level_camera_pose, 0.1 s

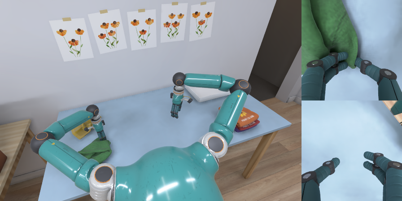R 124 659 736, -1 100 1, -47 0 -88, 49, tips 0 -34 146, 12 33 146, -12 32 147. L -377 823 706, 0 100 0, -45 0 89, 11, tips 0 13 142, 12 -15 144, -12 -15 144. Base. Camera 843, -4 60 80, 100 6 0
R531665434499600501453500412049t500500500i500500500m500500500 L406706427500600500455500589011t500500500i500500500m500500500 B500500500

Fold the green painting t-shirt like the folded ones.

R531665434499600501453500412050 L406706427500600501455500589000t500484493i500514496m500514496
